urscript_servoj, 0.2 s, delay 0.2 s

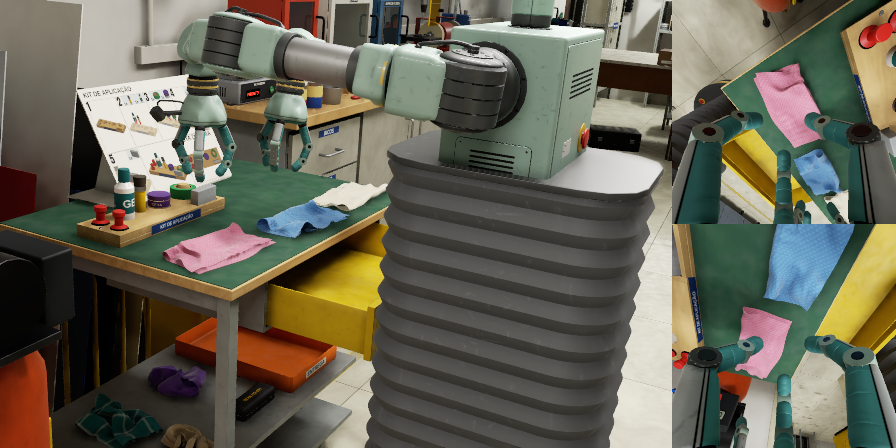R joints 74 30 -67 87 -140 118 26, 563 -144 971, 2 15 -99, -97 22 1, 54, tips 0 -35 147, 31 17 147, -31 18 147. L joints 95 9 -103 59 -109 100 18, 611 57 985, -2 0 -100, 100 0 -2, 54, tips 0 35 146, 31 -18 146, -30 -17 147. Torso joints 403. Base. Camera -316 1279 1382, 44 -85 -31, -88 -48 6
servoj([1.2985, 0.5247, -1.1720, 1.5125, -2.4500, 2.0573, 0.4533]) # right
rq_move(157) # right
set_thumb([0.000, -0.035, 0.147]) # right
set_index([0.031, 0.017, 0.147]) # right
set_middle([-0.031, 0.018, 0.147]) # right
servoj([1.6666, 0.1574, -1.7980, 1.0283, -1.9081, 1.7460, 0.3079]) # left
rq_move(158) # left
set_thumb([0.000, 0.035, 0.146]) # left
set_index([0.031, -0.018, 0.146]) # left
set_middle([-0.030, -0.017, 0.147]) # left
set_torso([0.403])
set_base([0.000, 0.000, 0.0000])

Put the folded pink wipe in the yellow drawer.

servoj([1.5030, 0.2309, -1.3764, 0.9770, -2.4065, 2.0799, 0.0450]) # right
set_thumb([0.000, -0.035, 0.146]) # right
servoj([1.6758, 0.0914, -1.8211, 0.8180, -1.8796, 1.7884, 0.1420]) # left
rq_move(159) # left
set_base([0.000, 0.000, 0.0001])
